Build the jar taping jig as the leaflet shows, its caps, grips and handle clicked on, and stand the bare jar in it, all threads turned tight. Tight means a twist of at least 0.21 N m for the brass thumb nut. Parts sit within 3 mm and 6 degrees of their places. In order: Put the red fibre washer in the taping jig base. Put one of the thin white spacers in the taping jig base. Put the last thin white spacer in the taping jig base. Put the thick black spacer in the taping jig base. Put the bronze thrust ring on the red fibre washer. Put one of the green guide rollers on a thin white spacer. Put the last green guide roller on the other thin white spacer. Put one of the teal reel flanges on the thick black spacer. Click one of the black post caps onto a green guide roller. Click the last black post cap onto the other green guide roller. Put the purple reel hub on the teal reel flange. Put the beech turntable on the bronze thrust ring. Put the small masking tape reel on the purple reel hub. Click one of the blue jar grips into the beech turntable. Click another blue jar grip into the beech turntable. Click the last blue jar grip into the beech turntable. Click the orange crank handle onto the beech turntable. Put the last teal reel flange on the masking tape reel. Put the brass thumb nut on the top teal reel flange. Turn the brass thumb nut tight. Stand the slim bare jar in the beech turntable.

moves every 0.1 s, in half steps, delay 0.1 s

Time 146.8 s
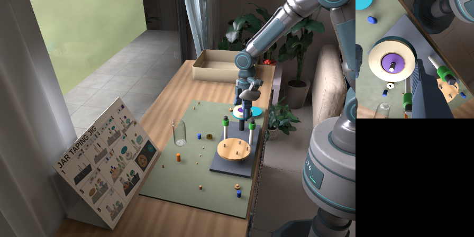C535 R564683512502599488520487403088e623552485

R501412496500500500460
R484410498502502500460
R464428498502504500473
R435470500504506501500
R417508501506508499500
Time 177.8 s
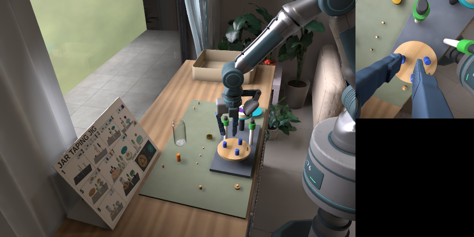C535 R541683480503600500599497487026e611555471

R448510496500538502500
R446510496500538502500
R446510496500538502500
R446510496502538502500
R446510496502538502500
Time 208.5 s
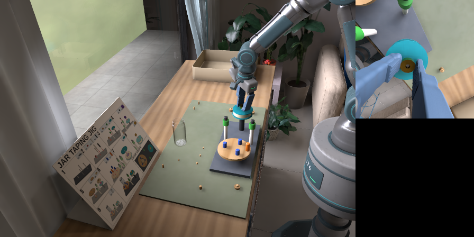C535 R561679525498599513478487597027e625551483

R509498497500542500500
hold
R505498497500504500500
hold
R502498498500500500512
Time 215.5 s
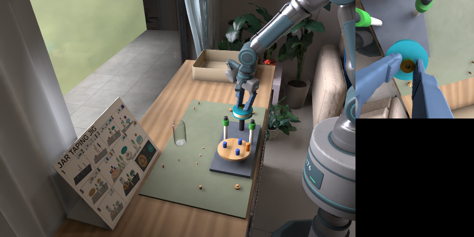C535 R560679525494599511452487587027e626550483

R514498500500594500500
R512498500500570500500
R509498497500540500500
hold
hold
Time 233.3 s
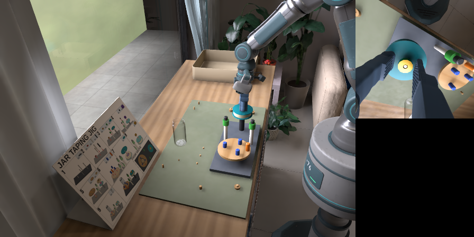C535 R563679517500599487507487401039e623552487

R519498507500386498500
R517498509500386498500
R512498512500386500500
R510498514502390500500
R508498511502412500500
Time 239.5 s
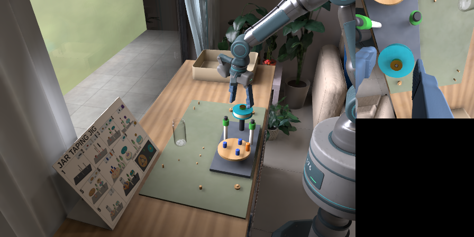C535 R546671523492599507425489565071e622552483

R391506483496498497500
R392506481496498497500
R392504481496498497500
R392504481496498499500
R392506481496498499500
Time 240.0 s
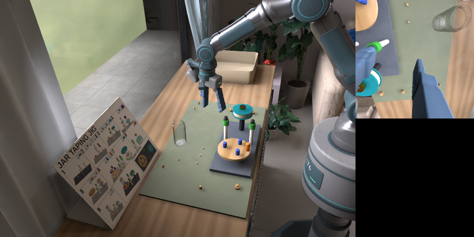C535 R516673519497600504423495564071e599565487

R392506481496498499500
R391504483496498497500
R397506484498496498500
R419514487498498500500
R447520490
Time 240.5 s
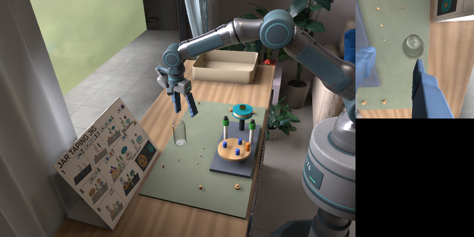C535 R490675515500600501422500562071e581582488

R475516494500500502500
R494512497
hold
hold
hold
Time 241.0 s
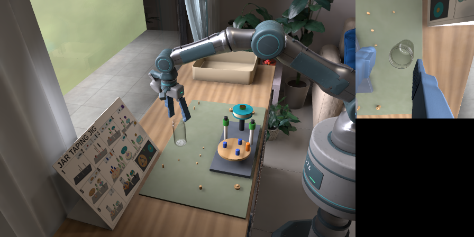C535 R485679514500600501422500562071e575591489

R502498498
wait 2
R503514496
R503530496
R501542496
R500542498
R507536495
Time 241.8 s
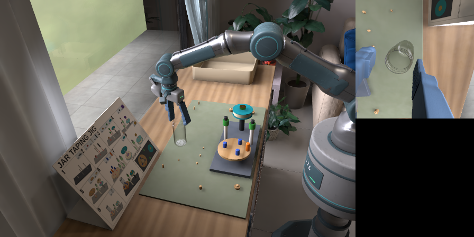C535 R485686514500600500422500562071e573594489

R509524493
R507508495
R505500497
hold
R502498498500500500474
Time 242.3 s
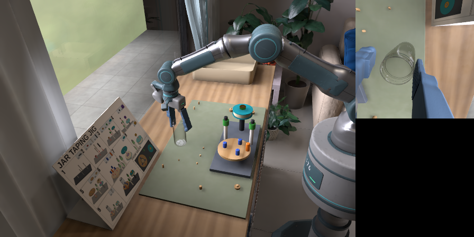C535 R486691513500600501422500562071e573594489

hold
hold
hold
hold
hold
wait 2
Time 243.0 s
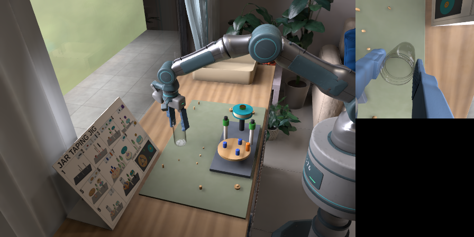C535 R486692513500600501422500562055e573594489

R502494498
R502486498
R505474497
R509456493
R520444487
R545442473
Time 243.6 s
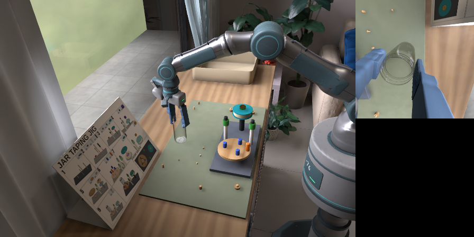C535 R486685513500600501422500562055e574591488

R570446456
R583452448
R585456447
R585458447
R583458446
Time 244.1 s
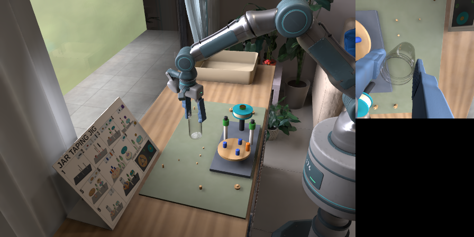C535 R507672500499600501422498562055e594567480

R585458447
R585458447
R585458447
R585462449
R580474452
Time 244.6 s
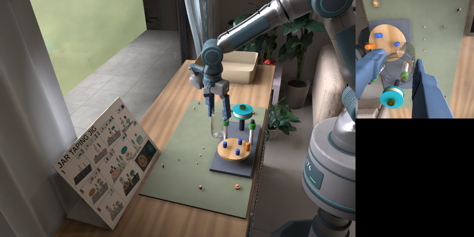C535 R530662486499600501422499562055e615553472

R570490456
R545514471
R521532485
R507530497
R502516500
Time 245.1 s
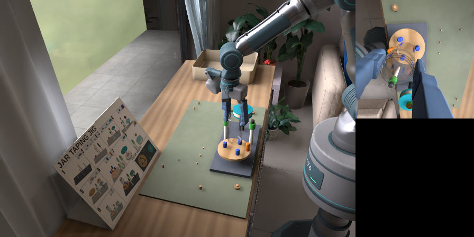C535 R540666479500600501422500562055e621551470

R504504501
hold
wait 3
R502498498
hold
R502498500
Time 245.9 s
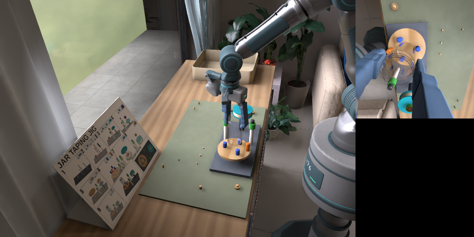C535 R540667479500600501422500562055e621551470

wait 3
R502500498
R502504498500500502500
R502512500
R502518500
R502524500
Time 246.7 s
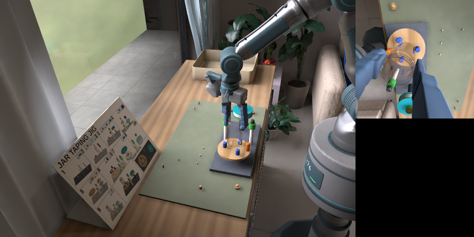C535 R540669479499600501422499562055e619551470

R502522498
R504516499
R502510498
R502504500
R502500500500500500515
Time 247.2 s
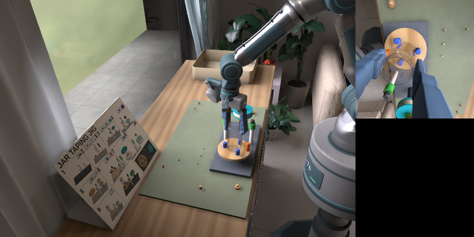C535 R540674479499600500422499562055e617552470

hold
hold
hold
hold
hold
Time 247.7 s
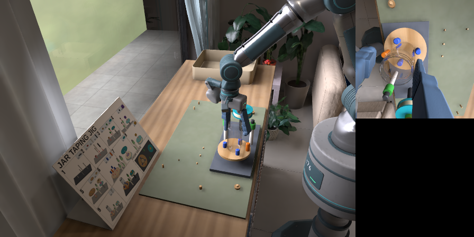C535 R540675479499600500422499562070e617553470

R502494498
R500484500
R498466502500500500520
R500440502
R504420501
R504410499
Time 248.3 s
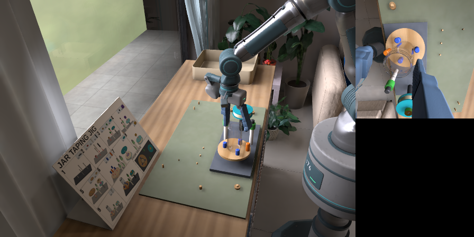C535 R539668479499600500422499562084e620551470

R504414499
R505432497
R504452499
R502474498
hold
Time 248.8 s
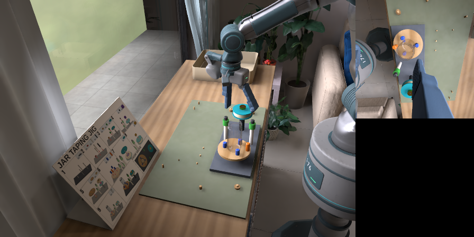C535 R540648479499600501422499562090e629548469

hold
hold
hold
hold
hold
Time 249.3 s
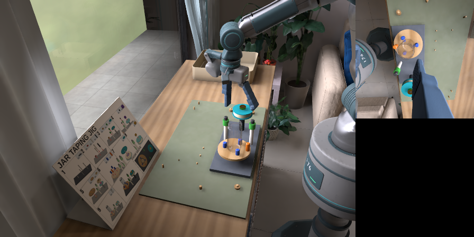C535 R540647479499600501422499562090e629548469

hold
hold
hold
hold
hold
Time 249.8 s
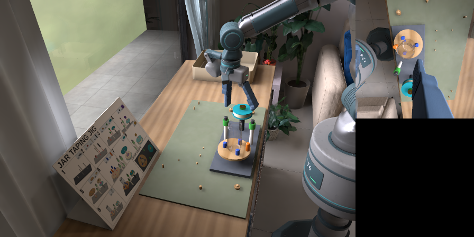C535 R540647479499600501422499562090e629548469

done
